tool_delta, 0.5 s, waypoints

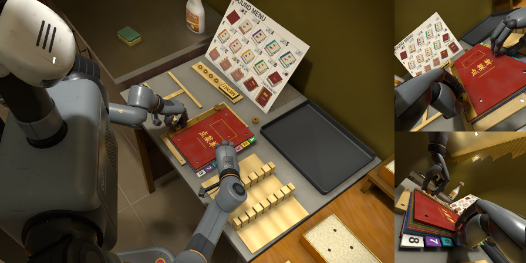R 74 1001 672, -1 77 64, -2 -64 77, 12, tips 17 32 124, 25 61 125, 6 61 124, -14 61 121. L -80 982 783, 4 100 -4, -82 1 -57, 17, tips 16 -29 124, 25 -64 125, 6 -61 124, -14 -43 57. Base. Camera 1042, -1 79 61, 100 1 0

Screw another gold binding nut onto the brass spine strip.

R500501501500500500498t501501500i500501500m500499500r500499500 L499500503499500501484t502485496i499511497m500504499r500500500 B500500500
